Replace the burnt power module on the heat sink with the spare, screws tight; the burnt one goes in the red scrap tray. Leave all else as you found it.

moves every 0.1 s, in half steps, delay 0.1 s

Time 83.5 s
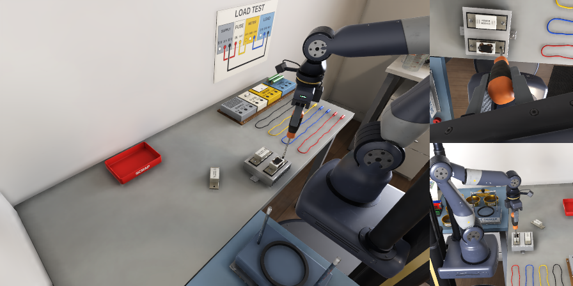C541 R567609402501600501519499598029e637520367

R500502500500382500500
R500502500500382500500
R500502500500384500500
R500502500500386500500
R500502500500384500500
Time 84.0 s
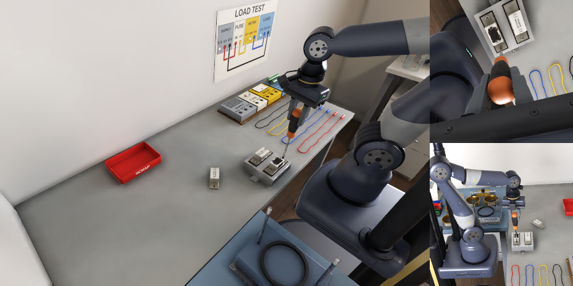C541 R567609402500600501423499564029e638520366

R500502500500384500500
R500502500500384500500
R500502500500386500500
R500502500500382500500
R500502500500392500500
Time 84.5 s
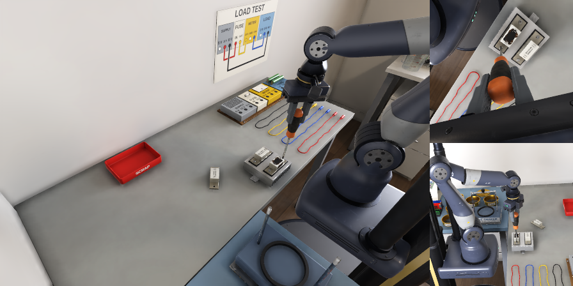C541 R567609402500600501407500463029e638520366

R502502501500432500500
R502502501499474502500
hold
hold
R500496500
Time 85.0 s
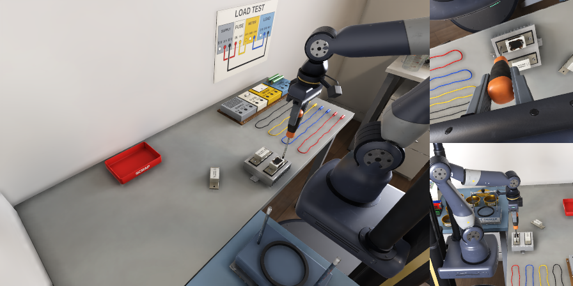C541 R567609402499600501429500429029e638520366

R500490500498506499500
R500490500498546499500
R499494502500590500500
R499498502500610500500
R502500501500614500500
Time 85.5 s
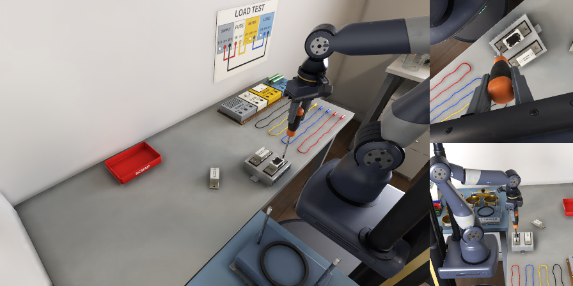C541 R567607402499600501403499478029e638520366

R502500501498612499500
R500498500499612502500
R500498500500616500500
R502500501498614499500
R500500500497612501500
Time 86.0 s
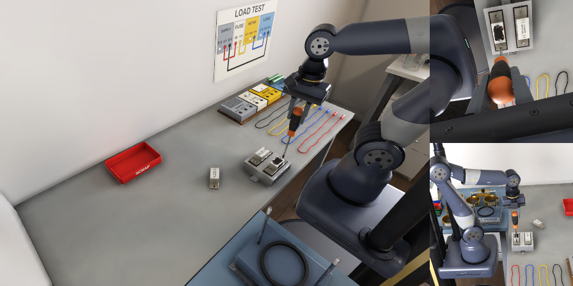C541 R567607402500600501433500575029e638520366

R500500500500614500500
R500500500500614500500
R500500500500612500500
R502498501497614501500
R502498501497614501500
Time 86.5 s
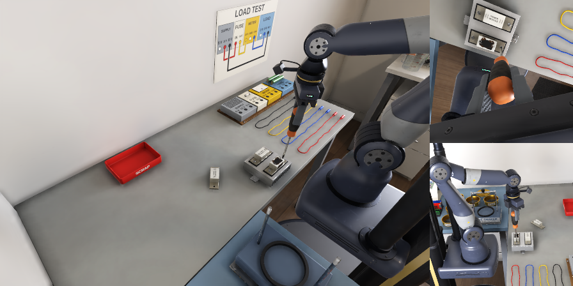C541 R567607402500600500533500594029e638520366

R500500500500614500500
R500500500500612500500
R499500502500614500500
R499498502497616501500
R500498500497614501500
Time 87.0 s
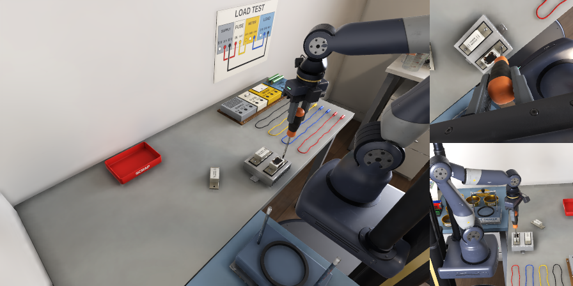C541 R567607402500600499599500515029e637520366

R502500501500612500500
R502500501500614500500
R501500503500606500500
R501506503500566500500
R500512500500516500500
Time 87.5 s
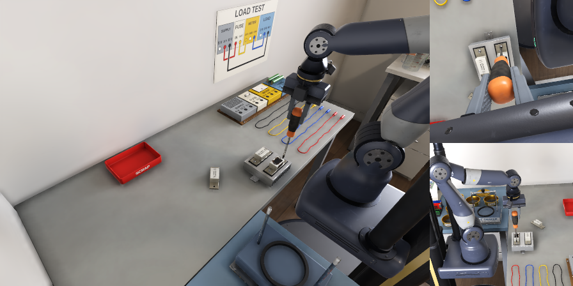C541 R567608402500600500573500431029e637520366

R500510500500458500500
R500504500500410500500
R500502500500388500500
R500502500500384500500
R502502501500386500500
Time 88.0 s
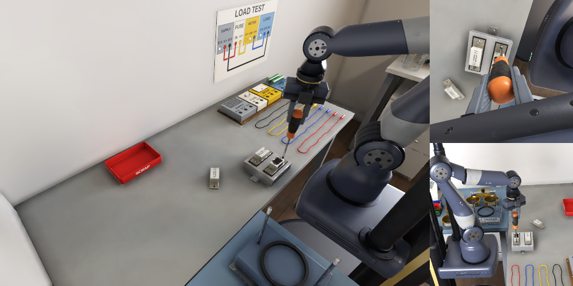C541 R567609402500600500600500498029e637520367

R502502501500384500500
R500502500500382500500
R500502500500384500500
R500502500500382500500
R500502500500386500500
